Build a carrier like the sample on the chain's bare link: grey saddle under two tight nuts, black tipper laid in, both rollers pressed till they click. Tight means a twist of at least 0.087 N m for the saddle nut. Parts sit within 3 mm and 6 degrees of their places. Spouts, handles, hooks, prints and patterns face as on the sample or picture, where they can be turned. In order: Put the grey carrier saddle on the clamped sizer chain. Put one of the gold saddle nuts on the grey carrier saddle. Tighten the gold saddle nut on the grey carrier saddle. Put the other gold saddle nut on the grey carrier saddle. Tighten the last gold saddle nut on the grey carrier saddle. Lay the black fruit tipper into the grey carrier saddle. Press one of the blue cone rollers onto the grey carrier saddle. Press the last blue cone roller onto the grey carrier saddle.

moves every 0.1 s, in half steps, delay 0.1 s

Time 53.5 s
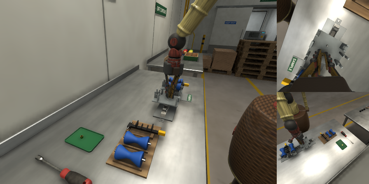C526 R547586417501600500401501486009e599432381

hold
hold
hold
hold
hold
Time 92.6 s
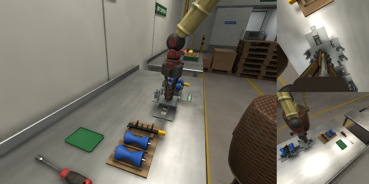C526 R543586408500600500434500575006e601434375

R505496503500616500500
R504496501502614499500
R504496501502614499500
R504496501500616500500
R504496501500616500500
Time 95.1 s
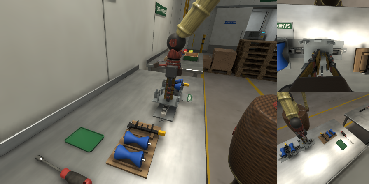C526 R543586408500600500469500405018e601434375

R504496499500430500500
R504498499500404500500
R504498501500392500500
R504498501500388500500
R504496501501386502500
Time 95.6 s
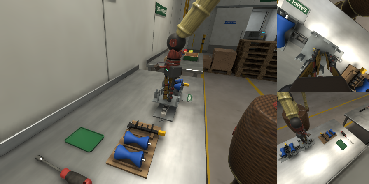C526 R544586408500600500533500406018e601434374

R504496501501386502500
R504496501500386500500
R502496501500386500500
R502496501500386500500
R502496501500386500500
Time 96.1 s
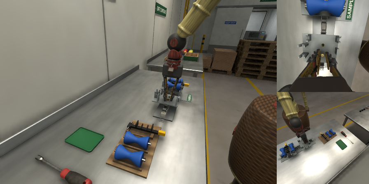C526 R544586408500600500598500481018e601434374

R502498501500386500500
R502498501500386500500
R502496501500386500500
R502496499500386500500
R500496500500386500500
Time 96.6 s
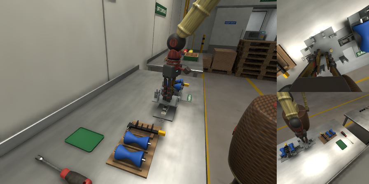C526 R544586408500600500566500575018e601434375

R500496500500384500500
R500496500500384500500
R502496499501386502500
R502496499501386502500
R502496499500386500500
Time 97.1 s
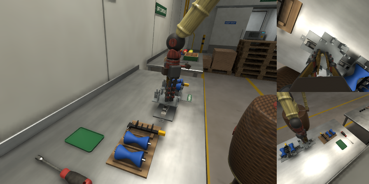C526 R543586408500600500468500595018e601434375

R502498499500386500500
R502498499500386500500
R504496499500388500500
R503496497500396500500
R501496498501412502500
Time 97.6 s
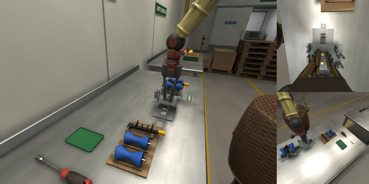C526 R543586408501600500402501521018e601434375

R502496499501446502500
R504496501500480500500
hold
R502498499500500500482
hold
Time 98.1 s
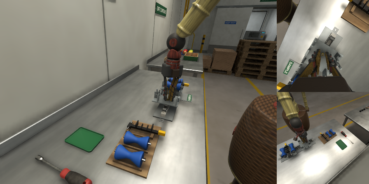C526 R543586408500600500402500479018e601434374

R502496499
hold
hold
hold
hold
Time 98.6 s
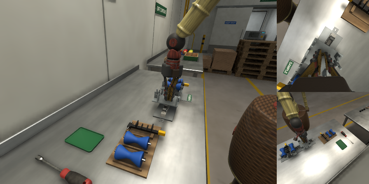C526 R543586408500600500402500479009e601434374

hold
hold
hold
hold
hold
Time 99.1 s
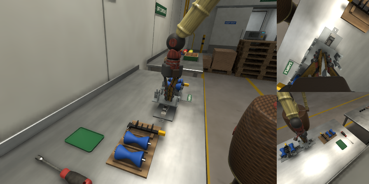C526 R543586408500600500402500479006e601434374

R502496501500536500500
R503496503500574500500
R503496503500598500500
R503496503500610500500
R503496503500614500500
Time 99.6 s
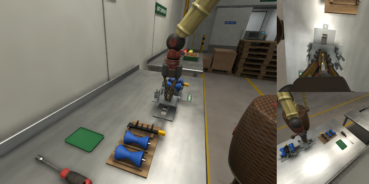C526 R543586408500600500405500532006e601434375

R505496503500614500500
R505496503500614500500
R505496503500616500500
R505496503500616500500
R504496501500614500500
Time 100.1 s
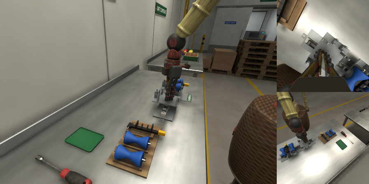C526 R543586408500600500481500598006e601434375

R504496501500614500500
R504496501499616498500
R504496501499616498500
R504496501500614500500
R504496501500614500500
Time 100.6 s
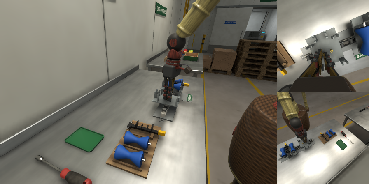C526 R544586408500600500575500566006e601434375

R504496501500614500500
R504496501500614500500
R502496501500614500500
R502496501502616499500
R502496501502616499500
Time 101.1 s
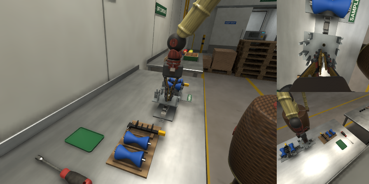C526 R544586408500600500595500469006e601434375

R502496501500614500500
R502496501500614500500
R502496501500614500500
R502496501500614500500
R502496501500604500500
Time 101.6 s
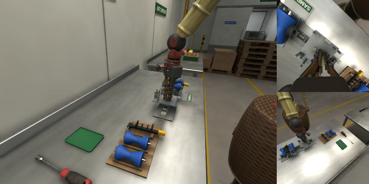C526 R544586407500600500521500402006e601434375

R502496501500590500512
R502496501500554500500
R502496501500520500500
hold
hold
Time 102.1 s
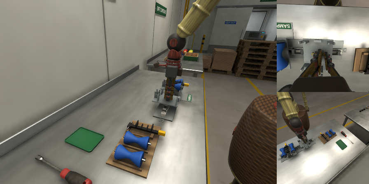C526 R543586408500600500469500405012e601434375

hold
R504496499500494500500
R504496499500464500500
R504496501500430500500
R504496501500404500500
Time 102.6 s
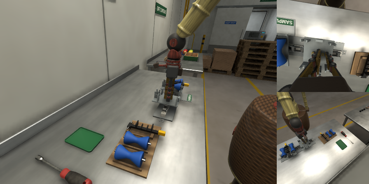C526 R543586408500600500486500401018e601434375

R504498501500392500500
R504498499501388502500
R504496499501386502500
R504496501500386500500
R504496501500386500500
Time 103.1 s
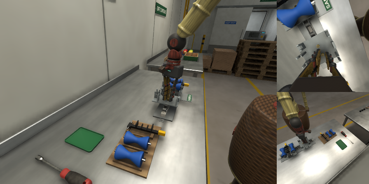C526 R544586408500600500575500434018e601434374

R502498501500386500500
R502496501500386500500
R502496501500386500500
R502496501500386500500
R502496501500386500500
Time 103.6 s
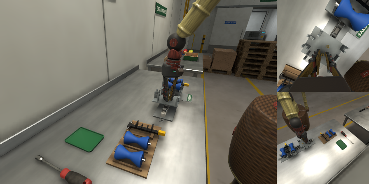C526 R544586408500600500595500531018e601434375

R502496501500384500500
R501496502501384502500
R500498500500386500500
R502498499500386500500
R502496499500386500500
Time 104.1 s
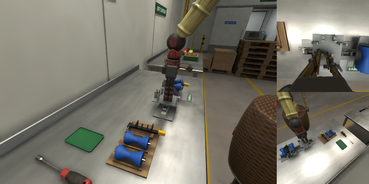C526 R544586408501600500520500598018e601434375

R502496499500386500500
R502496499500386500500
R502496499500386500500
R502496499500386500500
R501496498500386500500
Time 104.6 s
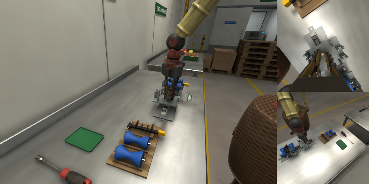C526 R543586408501600500426500567018e601434375

R501496498499388502500
R502496499499396502500
R504498499500410500500
R504498499502446499500
R502496499500480500500
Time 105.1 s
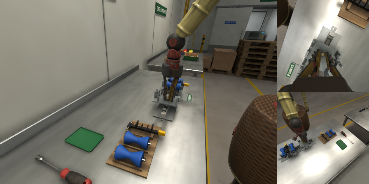C526 R543586408500600500402500483018e601434375

hold
R502496501500500500482
hold
hold
hold
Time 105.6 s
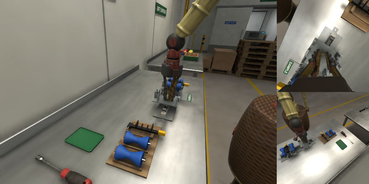C526 R543586408501600500402501479018e601434375

hold
hold
hold
R502496499
hold
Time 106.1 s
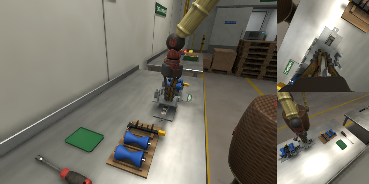C526 R543586408501600500402501479008e601434375

hold
hold
hold
R502496501501536502500
R503496503500574500500
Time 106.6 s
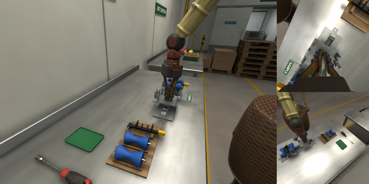C526 R543586408500600500402500481006e601434375

R503496503500600500500
R503496503500610500500
R503496503500614500500
R505496503500614500500
R505496503502614499500
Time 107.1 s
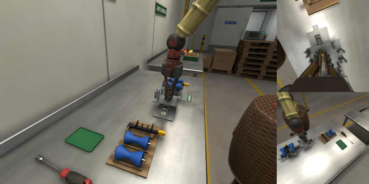C526 R543586408500600500427500568006e601434375

R505496503500616500500
R505496503500616500500
R505496503500616500500
R504496501499614498500
R504496501500614500500
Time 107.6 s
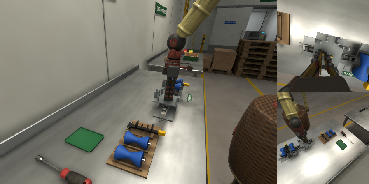C526 R544586408500600500522500598006e601434375

R504496501500616500500
R504496501500616500500
R504496501500616500500
R504496501500616500500
R504496501500616500500
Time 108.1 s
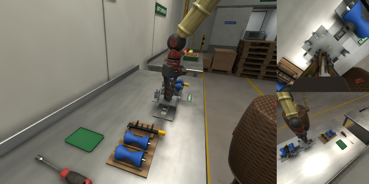C526 R544586408500600500595500530006e601434375

R502496501500614500500
R502496501500614500500
R502496501500616500500
R502496501500616500500
R502496501500616500500
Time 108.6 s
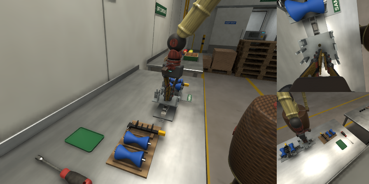C526 R544586407500600500574500433006e601434375

R502496501500616500500
R502496501500614500500
R502496501500604500500
R502496501500590500512
R502496501500554500500
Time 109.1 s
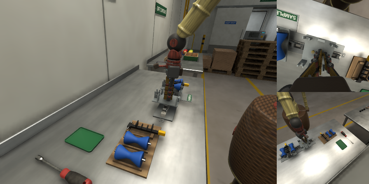C526 R543586407500600500485500401006e601434375

R502496501500520500500
hold
hold
hold
R504496499500494500500
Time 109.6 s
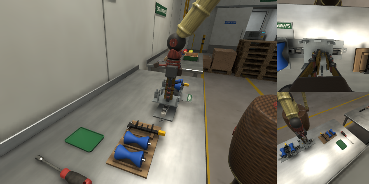C526 R543586408500600500469500405018e601434375

R504496499500464500500
R504496499500430500500
R504498499500406500500
R504498501500392500500
R504496501500386500500
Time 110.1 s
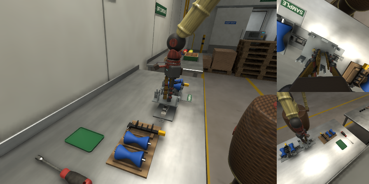C526 R543586407500600500522500403018e601434375

R504496501500386500500
R504496501501386502500
R504496501501386502500
R504496501500386500500
R504498501500386500500
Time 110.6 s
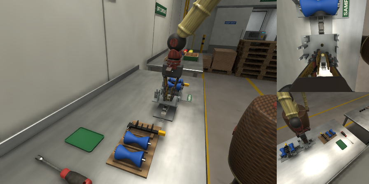C526 R544586408500600500595500470018e601434374

R502498501500386500500
R502496501500386500500
R502496499500386500500
R502496499500386500500
R501496502500386500500
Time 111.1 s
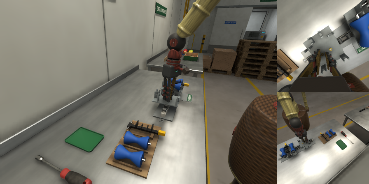C526 R544586408500600500574500567018e601434375

R501496502500386500500
R501496502501386502500
R502496499501386502500
R502496499500386500500
R502498499500384500500
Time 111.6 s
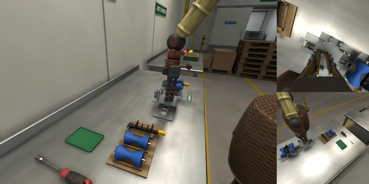C526 R543586408500600500479500598018e601434375

R502498499500384500500
R502496499500386500500
R501496498500386500500
R501496498501388502500
R504496499501396502500
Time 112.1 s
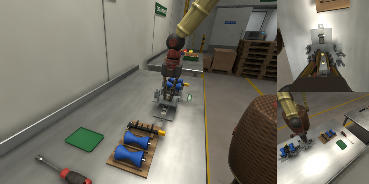C526 R543586408501600500405501531018e601434375

R504496499500412500500
R504496499500446500500
R502498499
hold
R502496499500500500482
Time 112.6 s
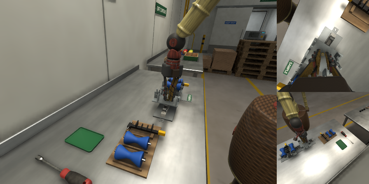C526 R543586408500600500402500479018e601434374

hold
hold
hold
hold
hold
